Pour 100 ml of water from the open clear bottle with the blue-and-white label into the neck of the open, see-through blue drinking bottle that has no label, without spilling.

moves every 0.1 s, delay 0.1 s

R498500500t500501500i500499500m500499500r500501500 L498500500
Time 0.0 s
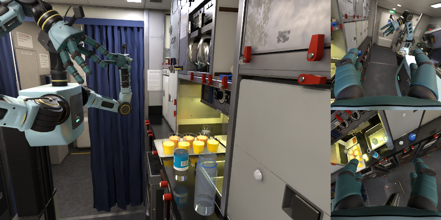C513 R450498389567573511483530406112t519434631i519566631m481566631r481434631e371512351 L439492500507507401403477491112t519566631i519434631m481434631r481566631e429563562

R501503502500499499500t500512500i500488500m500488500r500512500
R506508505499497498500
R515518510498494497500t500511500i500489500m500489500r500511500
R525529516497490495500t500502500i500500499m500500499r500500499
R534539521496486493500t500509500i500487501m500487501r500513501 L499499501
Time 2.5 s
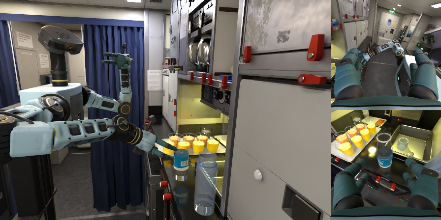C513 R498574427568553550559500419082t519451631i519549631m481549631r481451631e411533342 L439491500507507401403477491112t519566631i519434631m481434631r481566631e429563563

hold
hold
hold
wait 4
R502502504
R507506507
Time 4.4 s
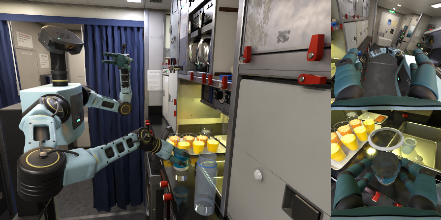C513 R514588440568553551560500420064t519459631i519539631m481539631r481461631e429556351 L439491500507507401403477491112t519566631i519434631m481434631r481566631e429563563

Rt500501500i500501500m500501500r500499500
Rt500498500m500504500r500496500 L498500500
Ri500503500m500504500r500496500
Rt500505500i500495500m500495500r500505500
Rt500505500i500495500m500495500r500505500
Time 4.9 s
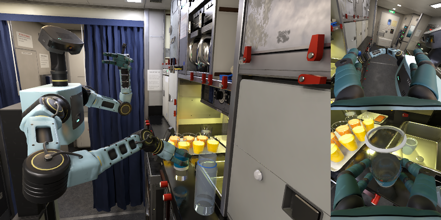C513 R515589441568553551560500420061t519461631i519539631m481539631r481461631e431558353 L439492500507507401403477491112t519566631i519434631m481434631r481566631e429563563

Rt500505500i500495500m500495500r500505500
Rt500501500i500499500m500499500r500501500
Rt500506499i500491499m500491499r500509499
Rt500511498i500483497m500483497r500517497
Rt500514498i500478496m500478496r500522496
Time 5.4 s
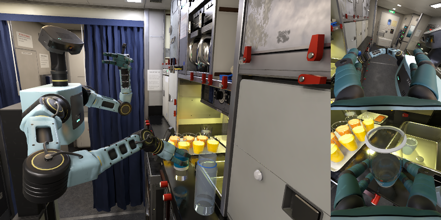C513 R516589441568553551560500420053t519466631i519535631m481535631r481465631e431558353 L439492500507507401403477491112t519566631i519434631m481434631r481566631e429563563

Rt500513498i500480496
hold
hold
R498497498
R497495494
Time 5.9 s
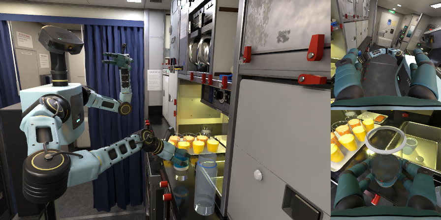C513 R516589441568553551560500420050t519467631i519533631m481534631r481467631e431558353 L439492500507507401403477491112t519566631i519434631m481434631r481566631e429563563

R497490488
R496485481
R494479472
R492473464
R490467455499500501500
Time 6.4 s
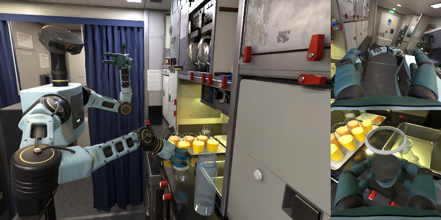C513 R515585434568553551560500420050t519467631i519533631m481534631r481467631e428553349 L439492500507507401403477491112t519566631i519434631m481434631r481566631e429563562

R489464448497500501500
R487463446491501502500
R487463447485501502500
R488466452480501503500
R490470456477501503500
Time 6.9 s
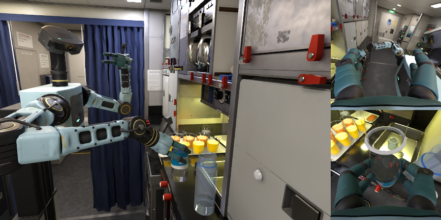C513 R511572414567559545559493420050t519467631i519533631m481534631r481467631e415537342 L439491499507507401403477491112t519566631i519434631m481434631r481566631e429563562

R493473459475501502500
R496476459474502502500
R500478459474502502500
R504481458473502502500
R508485459473501502500
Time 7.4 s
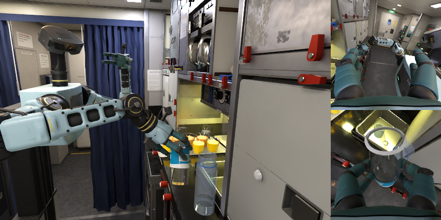C513 R510563397566572522559468425050t519467631i519533631m481534631r481466631e411532342 L439492499507507401403477491112t519566631i519434631m481434631r481566631e429563562

R513489460473501502500
R518495463474502502500
R522500466474502502500
R526505469474502502500e533524511
R528509472474502501500e534522514
